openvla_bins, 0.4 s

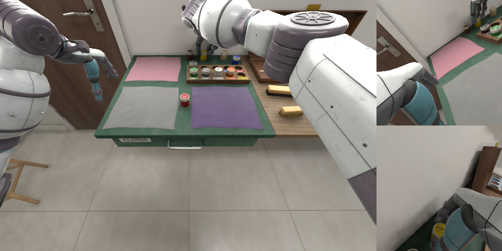R 92 -431 809, -14 34 93, 92 -30 24, 34, tips 21 27 153, 29 82 155, 6 82 155. L -312 -155 531, 0 62 79, -2 79 -62, 119, tips 21 13 152, 30 -130 154, 6 -130 154. Base. Camera 1218, 0 -62 -79

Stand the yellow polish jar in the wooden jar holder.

128 128 128 128 128 128 66 128 129 128 128 124 128 128 129 128 128 128 128 128 128 128 255 128 128 128 128 128 128 128 128 128 128 128 128
